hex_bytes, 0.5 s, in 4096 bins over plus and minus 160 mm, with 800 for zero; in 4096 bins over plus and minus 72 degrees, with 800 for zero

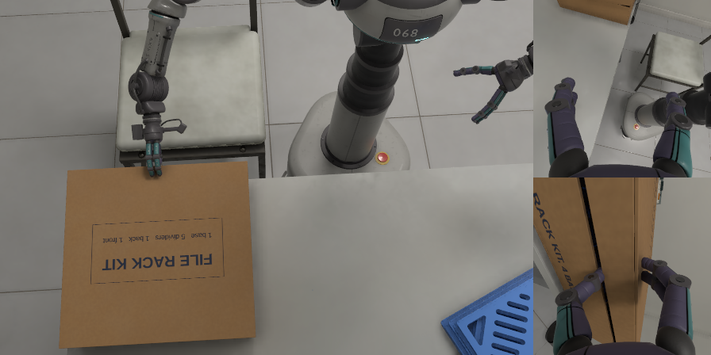R -229 984 412, 9 42 -90, 4 -91 -42, 31, tips 0 -20 95, 8 22 97, -8 22 97. L 370 834 501, -75 64 -16, -24 -4 97, 83, tips 0 50 96, 8 -49 97, -8 -49 97. Camera 1087, 0 93 37, 100 0 0

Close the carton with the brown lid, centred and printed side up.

7FE77F83A7DB7FD7FBD188007FA8048007E37F38007E97F47FF8047FE800800800000800800800800800800800800800
